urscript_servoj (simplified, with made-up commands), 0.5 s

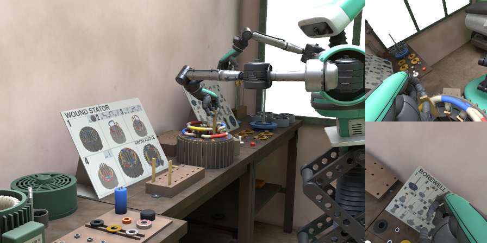R joints 147 82 -121 96 84 -80 27, 501 -473 1064, -12 3 -99, 96 -26 -12, 12, tips 18 28 107, 17 67 107, 7 43 74, -10 40 65, -22 39 59. L joints 96 -11 -93 23 135 -95 -78, 510 -97 929, -27 5 -96, 45 89 -8, 0, tips 17 -37 106, 19 -52 108, 7 -44 64, -10 -42 57, -22 -42 52. Torso joints 222. Base. Camera 260 1711 1250, 21 -96 -18, -98 -21 1
right: servoj([2.5654, 1.4354, -2.1135, 1.6691, 1.4632, -1.3902, 0.4773])
right: rq_move(223)
right: set_thumb([0.018, 0.028, 0.107])
right: set_index([0.017, 0.067, 0.107])
right: set_middle([0.007, 0.043, 0.074])
right: set_ring([-0.010, 0.040, 0.065])
right: set_little([-0.022, 0.039, 0.059])
left: servoj([1.6751, -0.1835, -1.6223, 0.4098, 2.3510, -1.6527, -1.3538])
left: rq_move(255)
left: set_thumb([0.017, -0.037, 0.106])
left: set_index([0.019, -0.052, 0.108])
left: set_middle([0.007, -0.044, 0.064])
left: set_ring([-0.010, -0.042, 0.057])
left: set_little([-0.022, -0.042, 0.052])
set_torso([0.222])
set_base([0.000, 0.000, 0.0000])

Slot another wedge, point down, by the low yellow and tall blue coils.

right: set_thumb([0.017, 0.028, 0.107])
right: set_little([-0.021, 0.039, 0.059])
left: servoj([1.6546, -0.1977, -1.6232, 0.3829, 2.3385, -1.6489, -1.3733])
left: rq_move(254)
left: set_thumb([0.018, -0.042, 0.104])
left: set_index([0.020, -0.048, 0.106])
left: set_middle([0.007, -0.045, 0.064])
left: set_ring([-0.010, -0.043, 0.057])
left: set_little([-0.021, -0.041, 0.053])
